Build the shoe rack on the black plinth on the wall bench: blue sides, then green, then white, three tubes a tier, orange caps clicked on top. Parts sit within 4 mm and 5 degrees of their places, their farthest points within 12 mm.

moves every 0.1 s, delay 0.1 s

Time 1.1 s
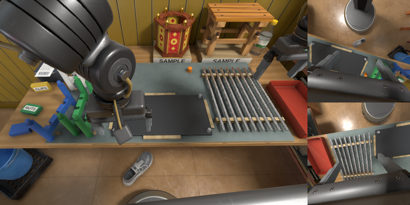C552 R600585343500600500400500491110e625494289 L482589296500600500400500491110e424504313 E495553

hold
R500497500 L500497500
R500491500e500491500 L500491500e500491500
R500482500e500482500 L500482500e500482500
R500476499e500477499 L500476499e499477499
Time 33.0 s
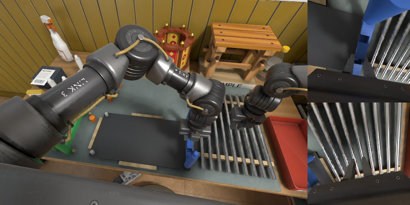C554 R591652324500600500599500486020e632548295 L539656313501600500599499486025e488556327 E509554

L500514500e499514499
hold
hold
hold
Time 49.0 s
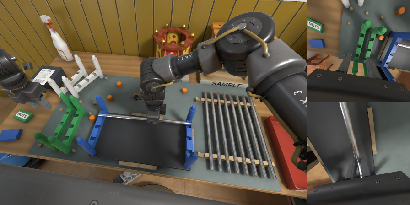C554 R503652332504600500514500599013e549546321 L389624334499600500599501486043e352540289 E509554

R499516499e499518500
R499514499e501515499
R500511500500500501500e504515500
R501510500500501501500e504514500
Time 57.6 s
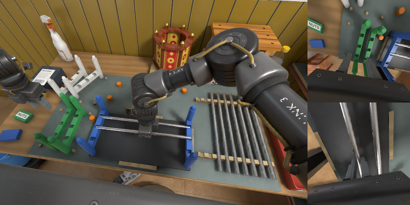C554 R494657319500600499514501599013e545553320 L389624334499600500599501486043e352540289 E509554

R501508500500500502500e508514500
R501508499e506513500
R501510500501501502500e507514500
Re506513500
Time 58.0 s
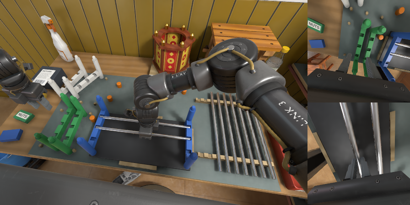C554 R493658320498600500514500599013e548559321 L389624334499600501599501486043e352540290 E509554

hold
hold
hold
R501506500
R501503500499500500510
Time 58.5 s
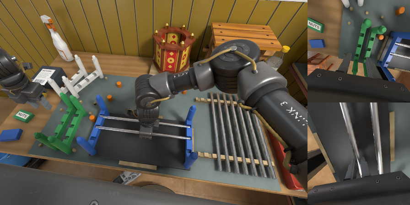C554 R494658320497600501514500599013e549560321 L389624334499600501599501486043e352541290 E509554

R501503500499500500507
hold
R500500499
R500497499
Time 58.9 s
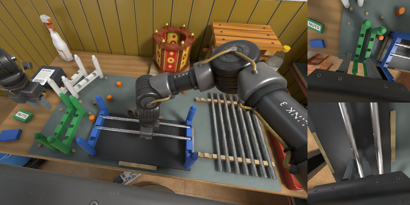C554 R494659319497600500514501599020e549561320 L389624334499600500599501486043e352541289 E509554

R501489499500501500500
R504479500500503500500
R516469502500509500500
R531466503499516500500
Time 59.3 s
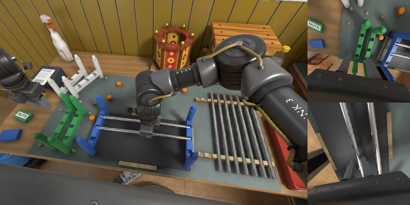C554 R495653319497600500517500599020e551557321 L390624334500600500599501486043e352541289 E509554

R546475504499524500500
R558488505499530499500
R562498505499533499500
R562501505499534499500
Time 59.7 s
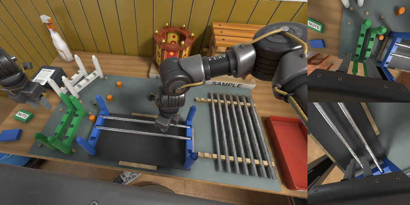C554 R515644321497600500552501586020e569551322 L389624334499600500599501486043e352541289 E509554

R563502505499534499500
R562502505499534499500e557500485
R563502505499534499500e556498481
R563502505499534499500e554499478
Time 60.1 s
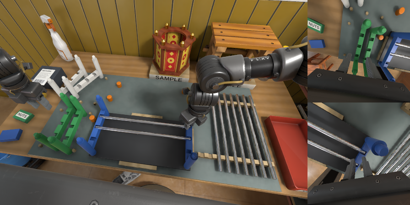C554 R542645323498600500587501549020e595553317 L389624334500600500599501486043e352541289 E509554

R562503504500533499500e551501475
R561505505500533499500e550502471
R553515505500529499500e538508475
R542528503499523499500
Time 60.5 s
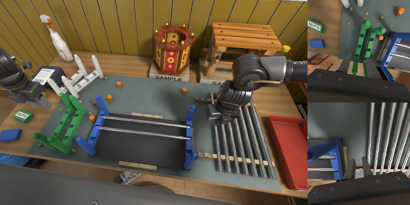C554 R568647325499600500600501503020e617552307 L389624334499600501599501486043e352541289 E509554

R524530502500513500500
R510525502500505500500
R502515500
hold
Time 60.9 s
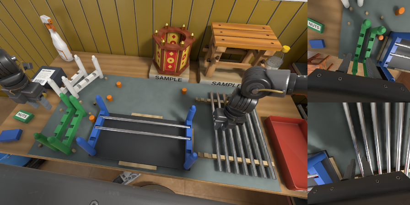C554 R577658326499600499599501486020e624560301 L389624334499600500599501486043e352541289 E509554

R499500500501500500500
hold
hold
R500511499
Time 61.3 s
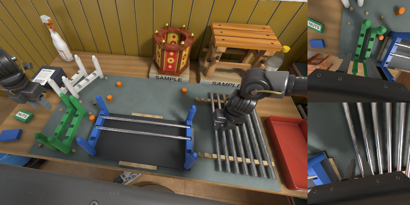C554 R577659326499600500599501486020e624561301 L389624334499600500599501486043e352541289 E509554

R499522499500499499500
R499527499
R500524500
R500515499
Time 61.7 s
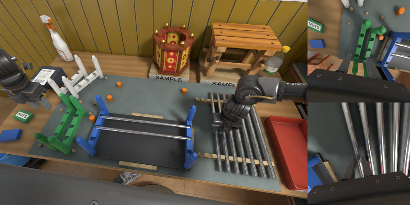C554 R576667326500600500599500487020e622566301 L389624334499600500599501486043e352541289 E509554

hold
R500500500
R500499500500500500480
hold
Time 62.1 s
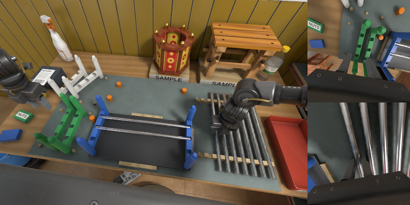C554 R576670326500600500599500487020e622568301 L389624334499600500599501486043e352541289 E509554

hold
hold
hold
hold
R500490500
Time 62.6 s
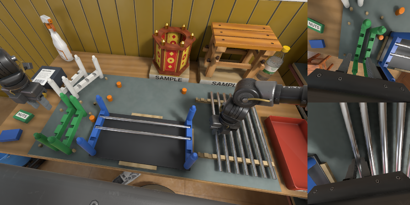C554 R576670326500600500599500487013e622568301 L389624334499600500599501486043e352541289 E509554

R500478500
R500461500
R500449500e506464501
R500442499e506457500
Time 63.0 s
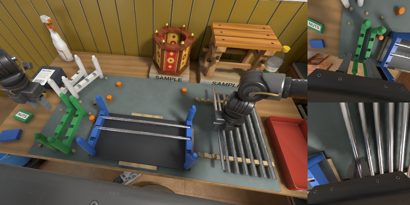C554 R576658326500600500599500487013e623563301 L389624334499600500599501486043e352541289 E509554

R499439499e503448500 Le500501500
R493440498499496500500e497446501
R484443496499491500500e489446503
R469454492499483499500e477453510
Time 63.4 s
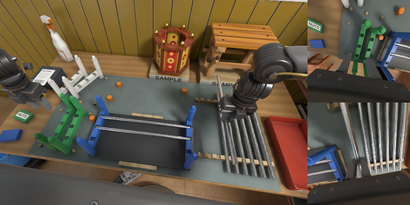C554 R574633325500600500600500491013e625543301 L389624334499600500599501486043e352541289 E509554

R455468488500476499500
R446486485499470499500
R442499485499468499500
R441507485499467500500
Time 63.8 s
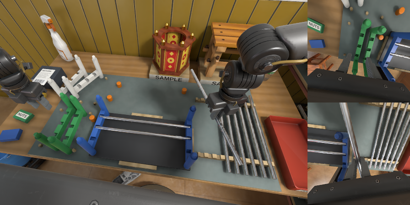C554 R555622320502600500596498527013e612528308 L389624334499600501599501486043e352541289 E509554

R442508485499468500500e442503523
R442509484499468500500e438503519
R442508484500468500500
R442508483500468500500
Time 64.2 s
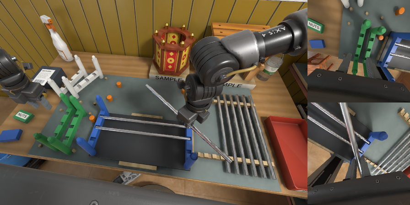C554 R530626314503600499573498569013e586530318 L389624334499600500599501486043e352541289 E509554

R442509484499468500500
R444515485499469500500
R447522486499471500500
R459533489499477500500
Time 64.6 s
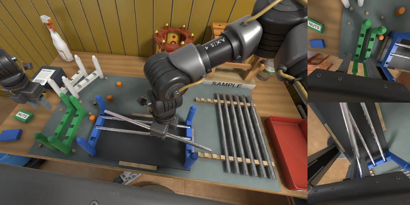C554 R506631307504600500534499594013e560534321 L389624334499600500599501486043e352541289 E509554

R471542492500484500500
R485538496500492500500
R495528499500497501500
R500514500
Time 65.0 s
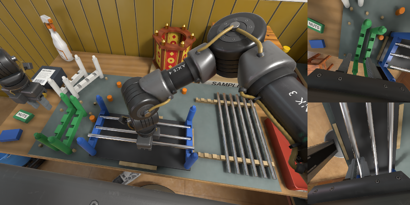C554 R495647304505600499514500599013e543546319 L390624334499600500599501486043e353541289 E509554

hold
hold
hold
R500506500500500499500
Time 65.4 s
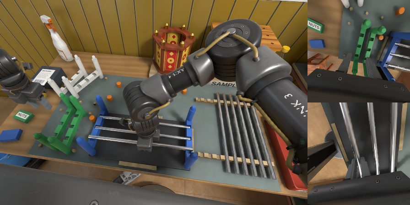C554 R495649304504600499514500599013e543549319 L389624334499600500599501486043e352541289 E509554

R500511500
R500515500500500499500
R500515500
R500515500e499517499
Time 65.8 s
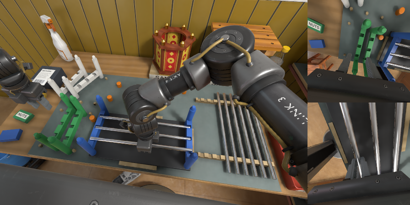C554 R495654304505600499514500599013e541552319 L389624334499600500599501486043e352541289 E509554

R500514500e502521499
R501512500500500501500e506518500
R501509500500500501500e506514500
R501507500501500501500e505511500
